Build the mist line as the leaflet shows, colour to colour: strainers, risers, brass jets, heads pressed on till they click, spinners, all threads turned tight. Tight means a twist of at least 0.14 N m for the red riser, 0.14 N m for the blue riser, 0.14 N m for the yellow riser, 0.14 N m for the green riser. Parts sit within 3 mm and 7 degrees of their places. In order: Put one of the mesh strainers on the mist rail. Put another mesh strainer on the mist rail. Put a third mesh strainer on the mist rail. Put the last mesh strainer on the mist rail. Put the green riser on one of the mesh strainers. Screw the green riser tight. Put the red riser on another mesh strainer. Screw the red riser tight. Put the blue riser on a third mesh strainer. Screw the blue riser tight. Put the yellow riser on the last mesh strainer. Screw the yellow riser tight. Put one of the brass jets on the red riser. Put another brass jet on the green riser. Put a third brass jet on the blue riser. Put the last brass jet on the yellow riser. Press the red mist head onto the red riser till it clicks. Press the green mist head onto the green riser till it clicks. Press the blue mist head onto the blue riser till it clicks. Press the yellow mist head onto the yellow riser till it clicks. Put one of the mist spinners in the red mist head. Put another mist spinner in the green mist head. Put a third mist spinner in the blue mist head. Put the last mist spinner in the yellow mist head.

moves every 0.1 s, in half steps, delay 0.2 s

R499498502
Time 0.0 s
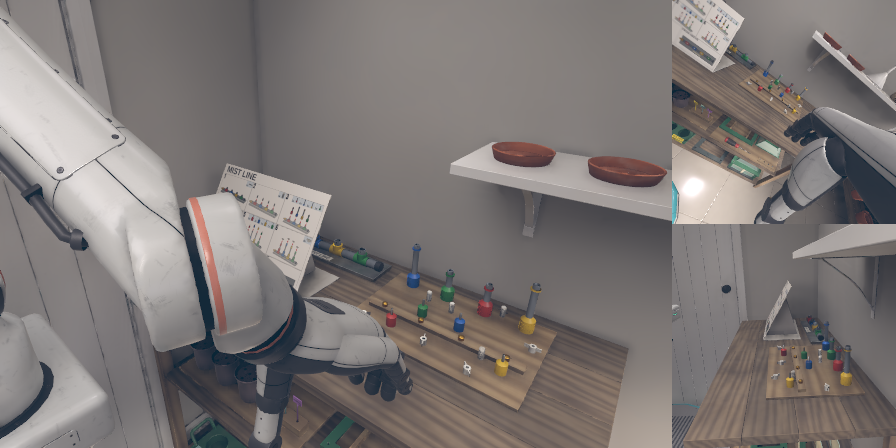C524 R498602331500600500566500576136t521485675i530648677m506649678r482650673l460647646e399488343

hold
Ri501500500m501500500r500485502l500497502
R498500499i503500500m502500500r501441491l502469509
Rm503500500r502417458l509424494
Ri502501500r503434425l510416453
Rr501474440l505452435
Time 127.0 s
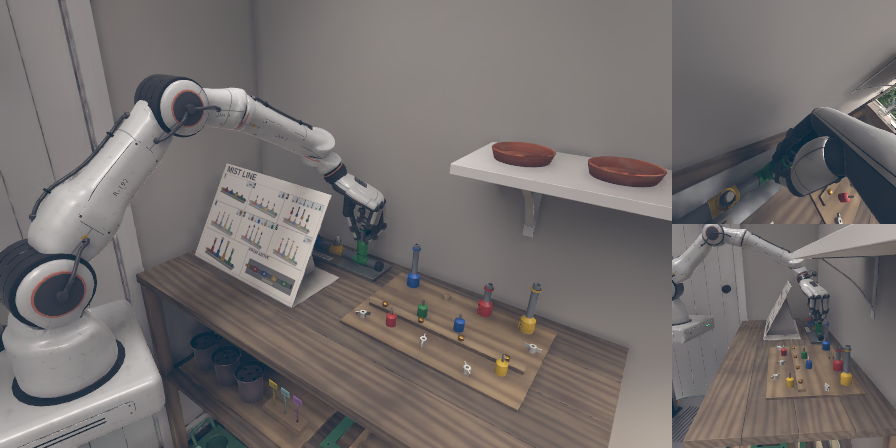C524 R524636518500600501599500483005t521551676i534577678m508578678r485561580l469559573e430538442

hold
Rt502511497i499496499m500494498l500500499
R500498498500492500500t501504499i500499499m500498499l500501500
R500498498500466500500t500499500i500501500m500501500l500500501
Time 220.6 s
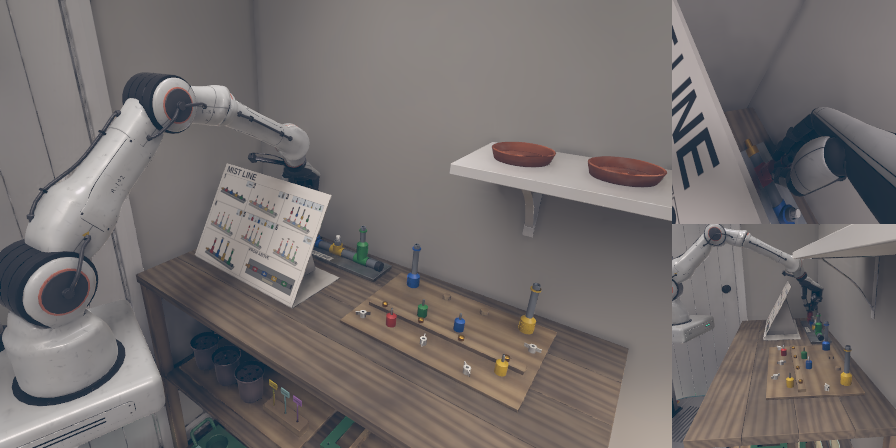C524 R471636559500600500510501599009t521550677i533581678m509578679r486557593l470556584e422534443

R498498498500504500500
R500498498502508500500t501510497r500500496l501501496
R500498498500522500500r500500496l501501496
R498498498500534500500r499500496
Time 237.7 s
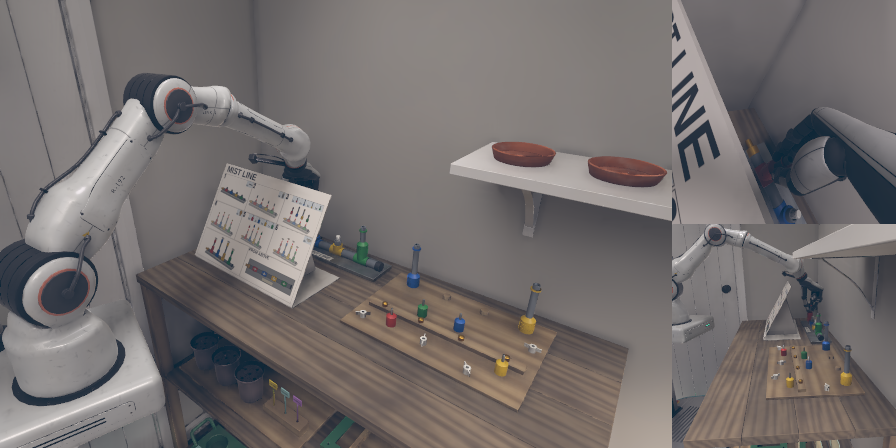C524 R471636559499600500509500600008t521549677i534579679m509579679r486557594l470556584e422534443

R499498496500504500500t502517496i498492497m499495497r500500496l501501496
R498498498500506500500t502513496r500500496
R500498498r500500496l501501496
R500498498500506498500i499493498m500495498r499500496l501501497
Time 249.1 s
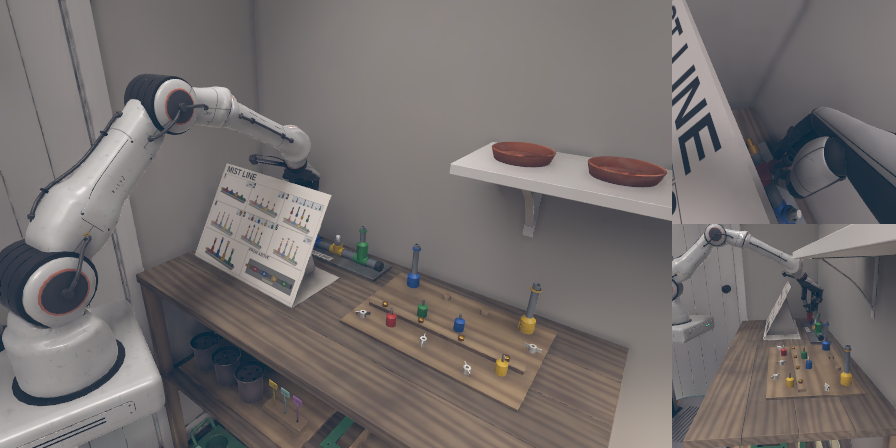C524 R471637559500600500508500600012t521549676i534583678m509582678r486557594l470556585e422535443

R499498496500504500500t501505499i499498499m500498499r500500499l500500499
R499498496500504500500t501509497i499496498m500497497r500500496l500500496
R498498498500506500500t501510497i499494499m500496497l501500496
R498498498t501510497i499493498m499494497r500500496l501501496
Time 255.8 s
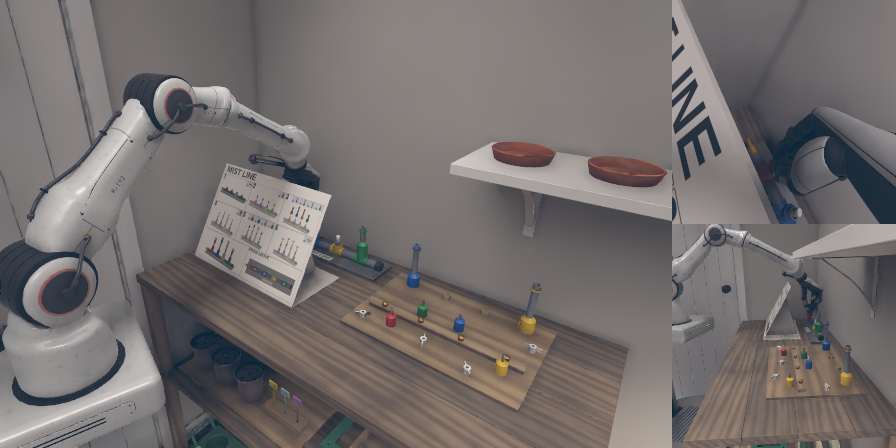C524 R471637559500600500511500599004t521554676i534580677m509577677r486557590l470556581e422534443

R498498498500534500500t504531487i497486494m499486493r500501496l500501497
R498498498500538498500t504532486i497485494r500501496l500501497
R498498500500536498500t504532487r500501496l500501497
R500498500500534500500r500501496l500501497
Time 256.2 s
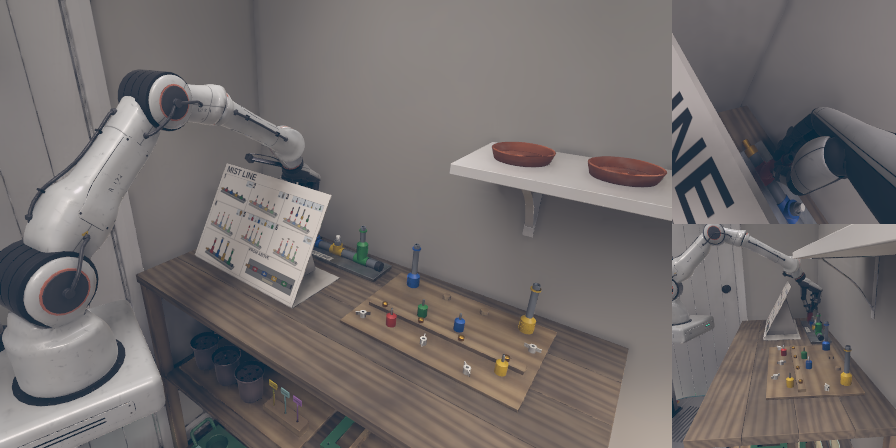C524 R471637559499600500528501596003t521554676i534580677m509576677r486558585l470558577e418532442

R500498500500534500500
R500498500500532498500r499502498l500501498
R500498502498534498500
R500498502498538498500
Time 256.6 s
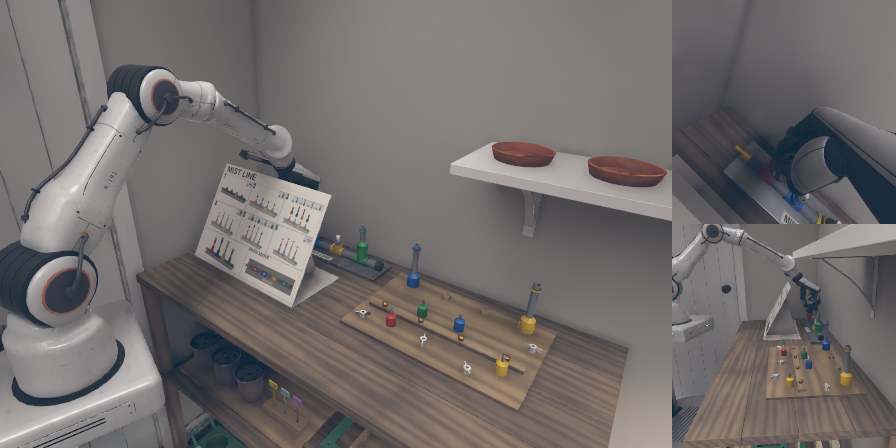C524 R471637559499600500552500586003t521554676i534580677m509576677r486559581l469559573e415530443

R500498500500542498500
R500498500500552498500
R502498502498562498500
R502498502498566498500
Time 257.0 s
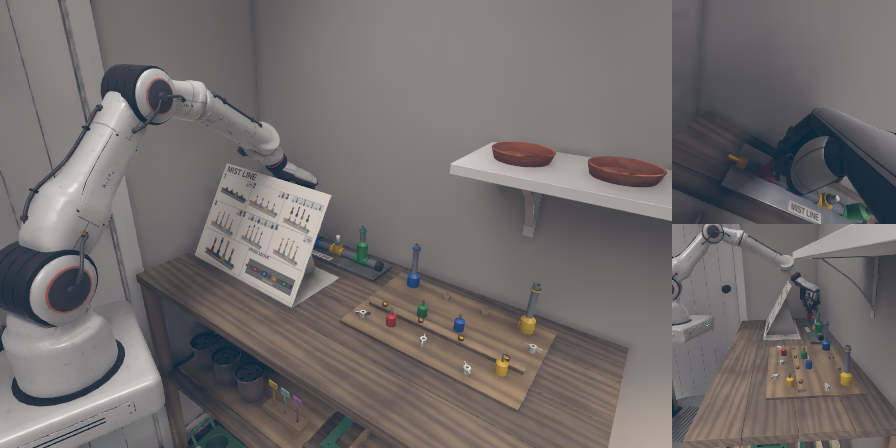C524 R470637559499600500575500566002t521554676i534580677m509576677r485560580l469560572e411531445

R502498502500562498500
R502498500500538498500
R504498501
hold
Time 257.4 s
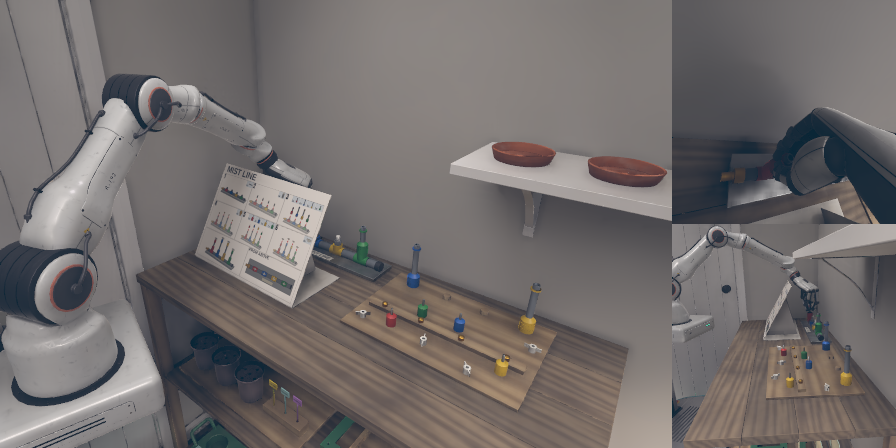C524 R470637559500600501596500527002t521554676i534580677m509576677r485560580l469560572e409537452

hold
R504498501498530500500
R506498501500560500500
R506498501500566500500t505533486i496485494m499489494r500501499
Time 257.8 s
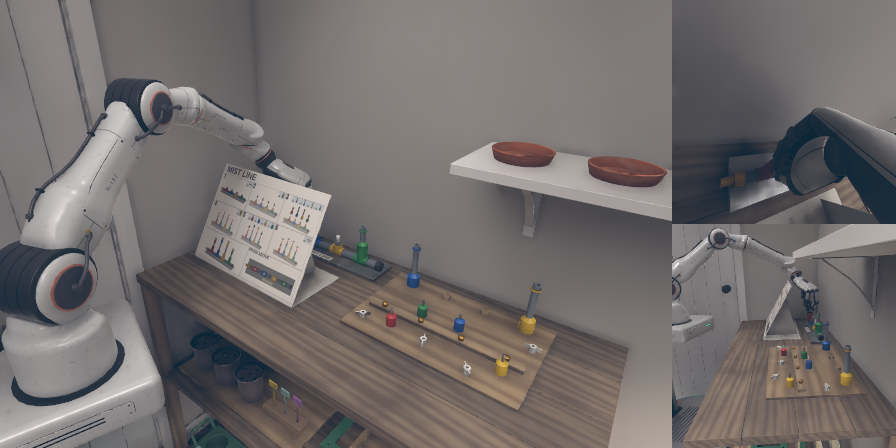C524 R470637559500600500597500525002t521554676i534580677m509576677r485560580l469560572e409537452

R506496501498562500500
R506498501498542498500
hold
hold
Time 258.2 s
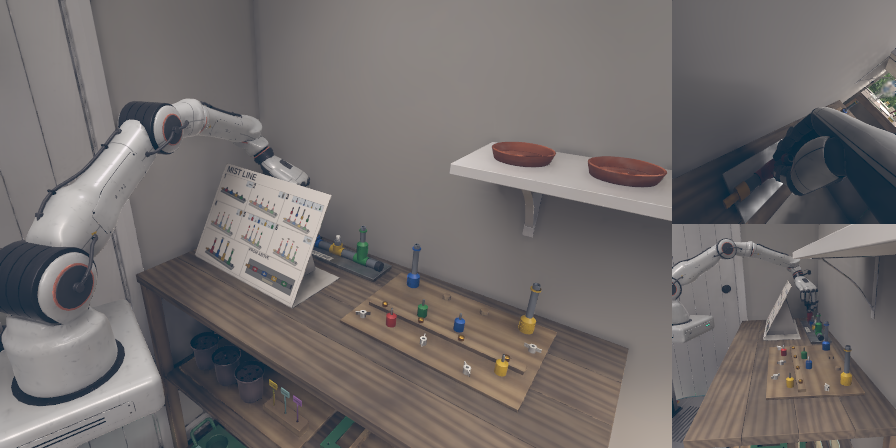C524 R470637559500600500598500480002t520554676i533580677m508576677r486561579l469560572e409552463

R507498497500498500500t507528489i498487495m500489495
R507498497500492502500t503512496i499495498m500496498
R507496497501474504500t500499500i500501500m500501500
R507496497503452507500
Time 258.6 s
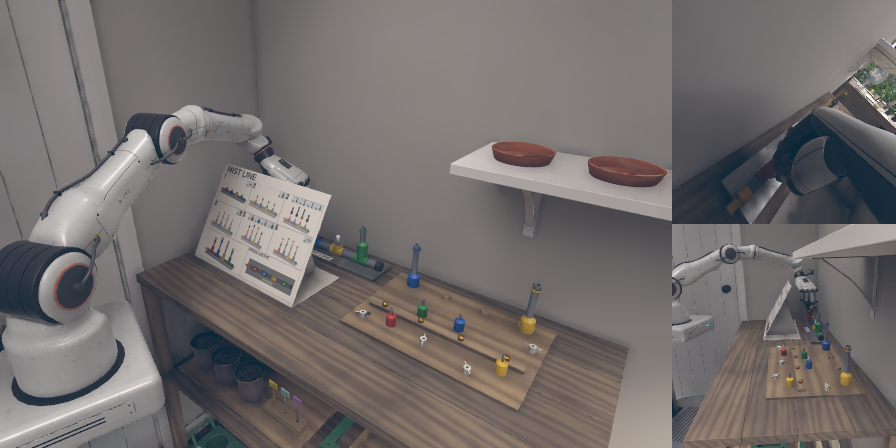C524 R470637559500600500597500474003t519554676i533579677m508576677r486561579l469560572e409555464

R507496497502434509500t500499500i500502500m500503500
R505496497502426509500t499500499i500503500m500503500
R503496497500428508500t499497499i500505500m500506500r500500501l500500501
R503496497500440508500t500491500i500511501m500514501r500499502l500500504
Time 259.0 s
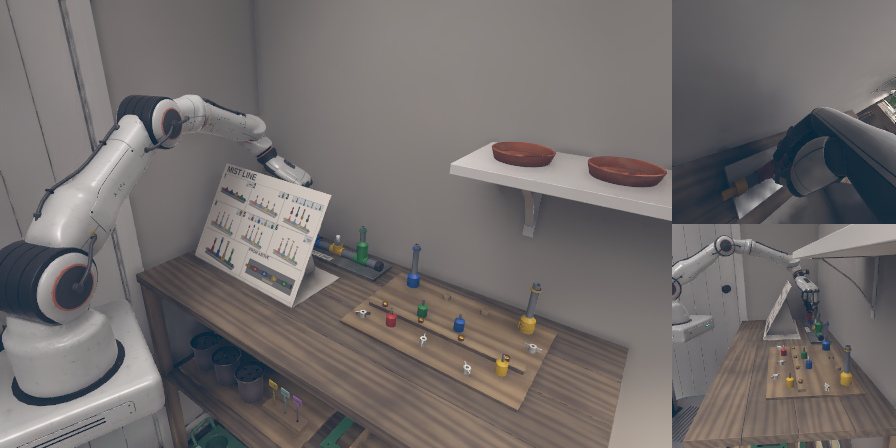C524 R471637559495600499600505506008t520550677i533581677m508577676r486561579l469560572e410544457

R502504498501466504500t501484500i500516501m501518501r500497509l501497507
R503512497502488502500t502488501i500512501m501513501r500498506l502496508
R498516498i500505500r500496506l501498506
R501514496t501499500r500498505
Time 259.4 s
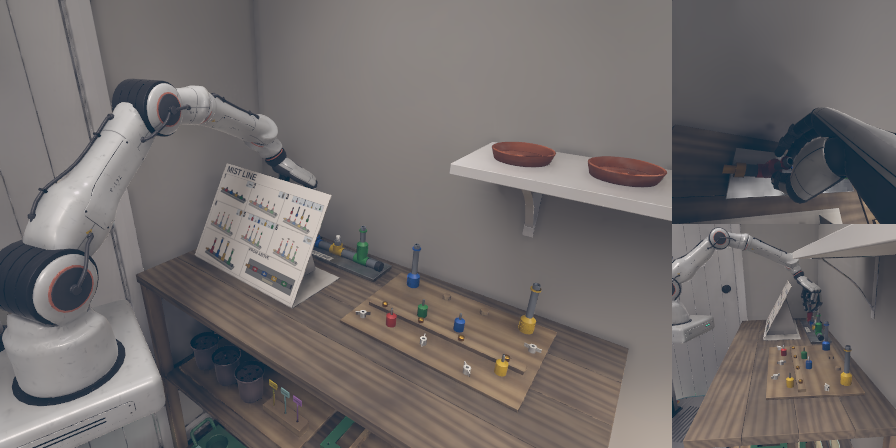C524 R471638559491599495588510546031t520540676i533593678m508592677r486559583l469558576e413538451

R501514496l500500503
R501512496
R498512498r500501502
R498510498r500501502l501499501
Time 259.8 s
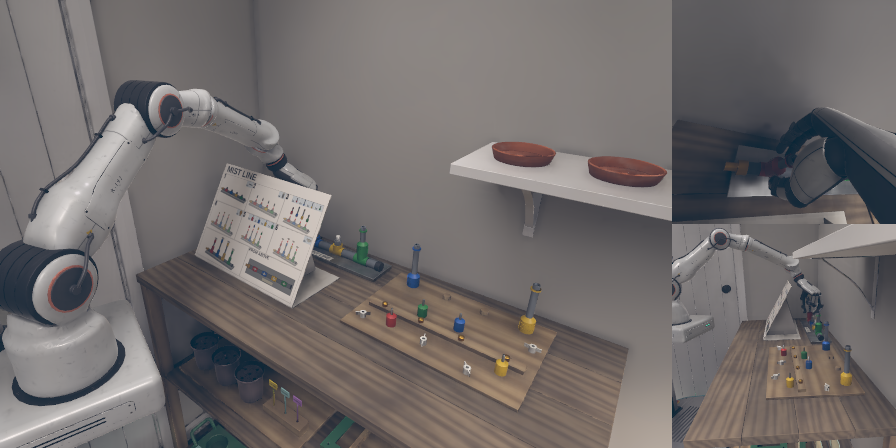C524 R471641559491599495588511547042t521535676i533598678m509597678r486556591l469556583e413538452

R500504498m500501500
Rl501500500
hold
hold
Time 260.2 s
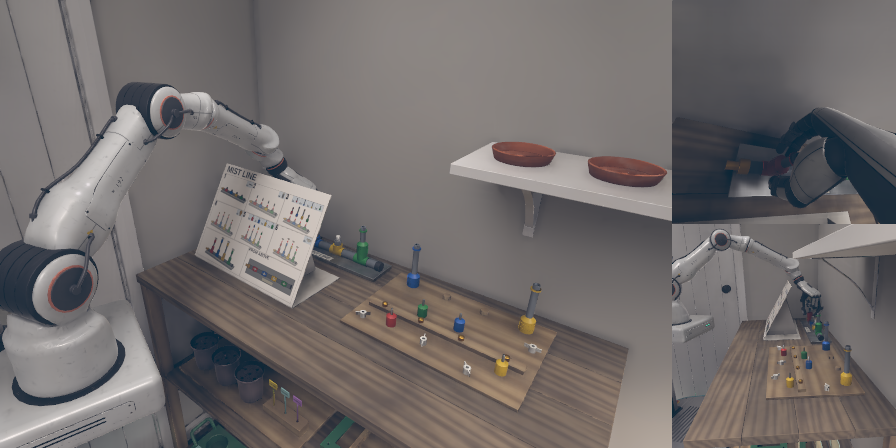C524 R471644559491599495588511547042t521535676i533598678m509598678r486557593l470555585e414539452

Rt500504500i500496500m500496500
R498498498
Rt500504500i500496500m500496500
Rt500503500i500496500m500496500
Rt500503500i500496500m500496500
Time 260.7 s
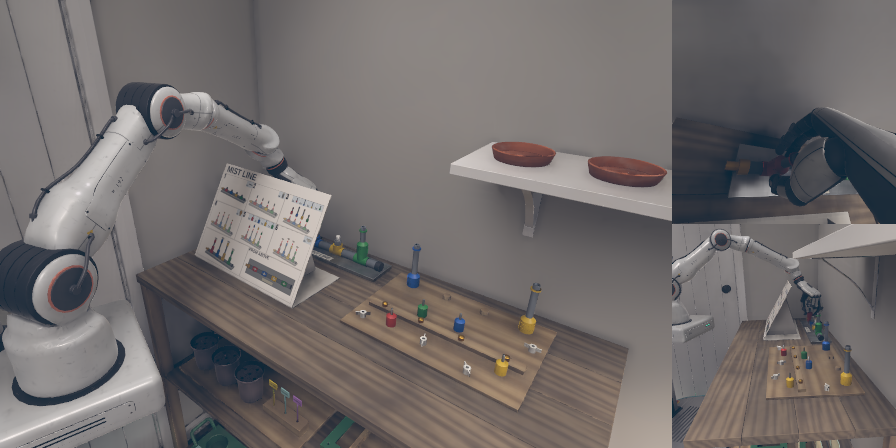C524 R471644559491599495588511547035t521538676i533594678m509595678r486557593l470556585e414539452

Rt500503500i500496500m500496500
Rt500499500i500496500m500496500
Rt500498500i500501500m500496500
Rt500504499i500499499m500499499
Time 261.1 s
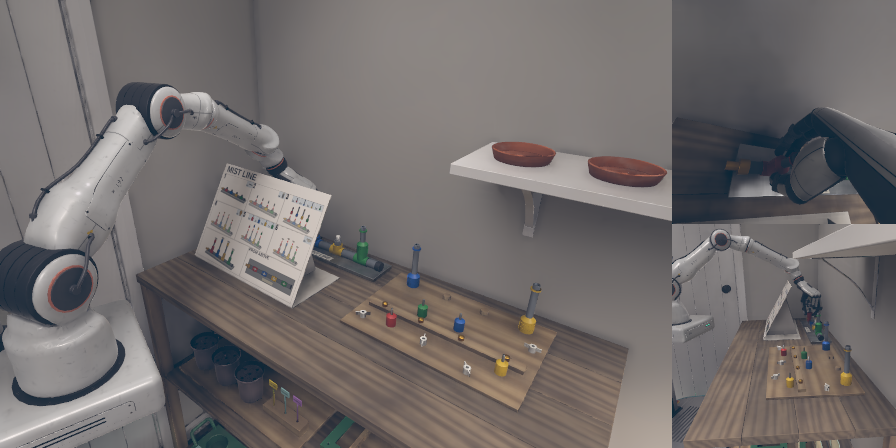C524 R471644559491599495588511547029t521539676i533590678m509589678r486557593l470556585e414539452

Rt501514497i499494498m500495498r500501497l500500497
Rt501518496i499491498m500493497r500500496l501500496
Rt501514497i499493499m500494498r500500496l501501496
R500496498500512500500t502515496i499492498m500493497r500500496l501501496
R500496498500534500500r500500496
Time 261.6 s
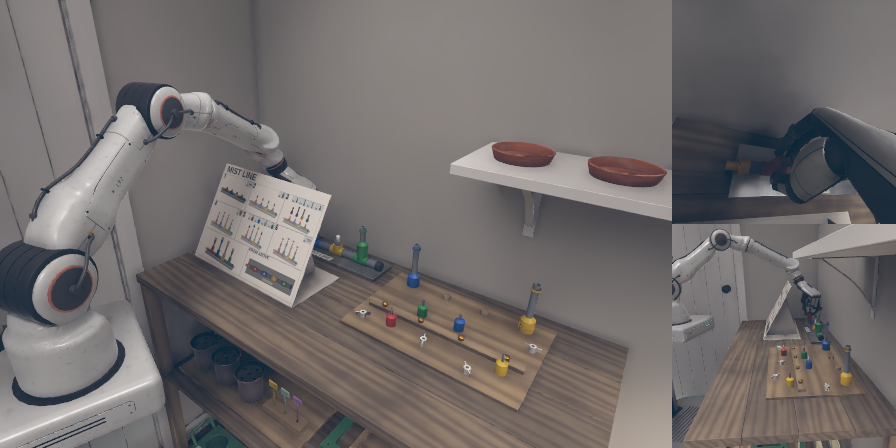C524 R471644559491599495588511547025t521542676i534589678m509588677r486557590l470556581e414539452

R500498498500548498500r500501496l500501497
R498498498500552498500t503518495i499492498m499492497r500501496l500501497
R501496496500552500500t505521494i498491497m499491496r500501496l500501497
R501498496498552500500t507523493i498490497m499489496r499501496l500501497
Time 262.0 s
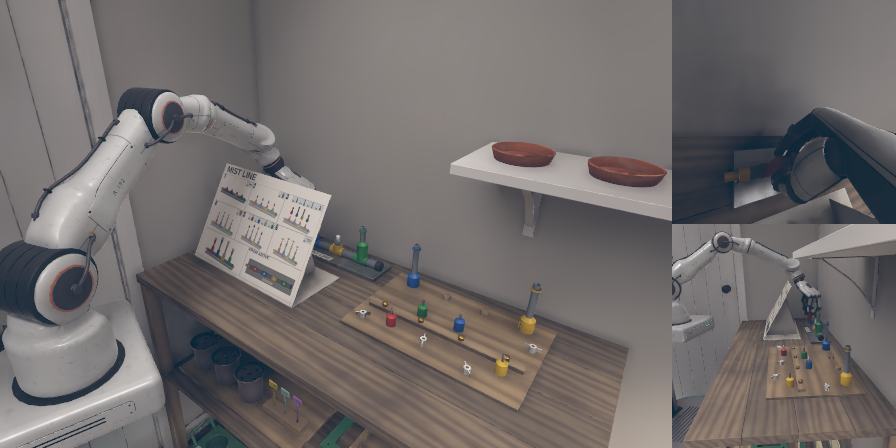C524 R471644559490600498597510523025t519542676i534588678m509588677r486558585l470557577e412542455

R501498496498552500500l500501497
R501496496498552500500t509524493i498489497m500488496r499502498l500501498
R501496496498540502500
R501498496500520502500
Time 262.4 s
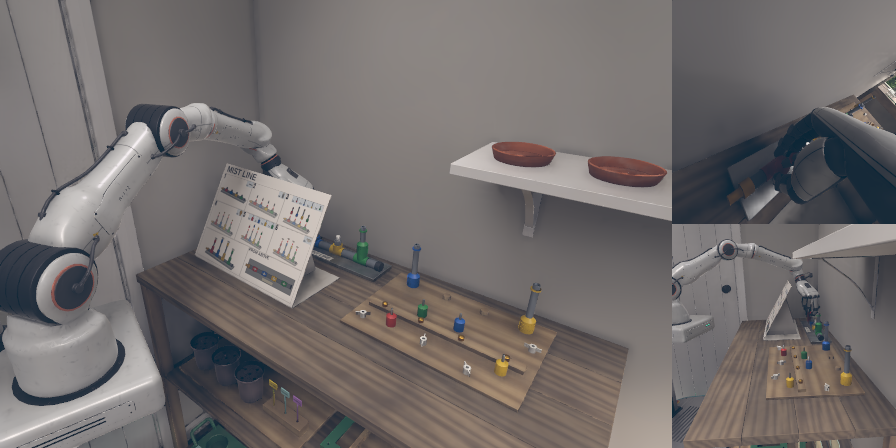C524 R471644560491600503597510480023t516543676i534586677m508588677r486559580l469559573e412554463

Rt511524493r500502499
hold
Rt513524493
Rt507512498i499495499m500494498r499500500
R500496498500498500500t499500500i500499500m500499500r500499500
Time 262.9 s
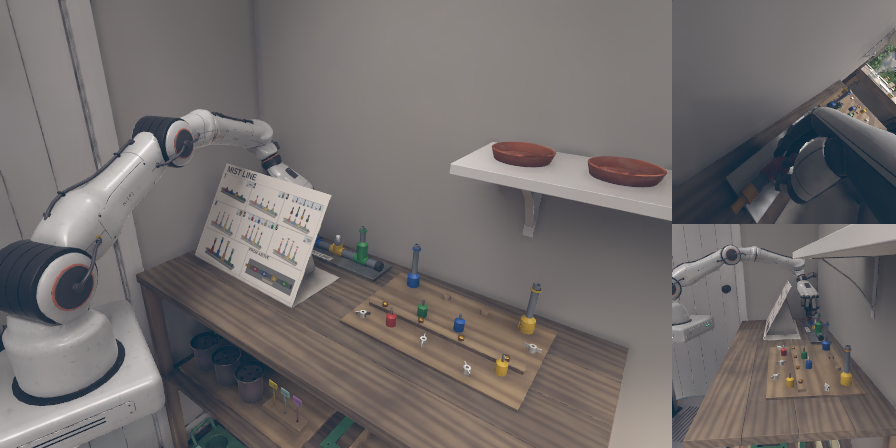C524 R471644560491599503595510472023t516543676i534586677m509588677r486561579l469559572e412557465

Rt500499500i500501500m500501500
R498498498500498500500t500499500i500502500m500502500
R499498496500496500500t501499500i500503500m500502500
R499498496500494500500t501498500i500503500m500503500
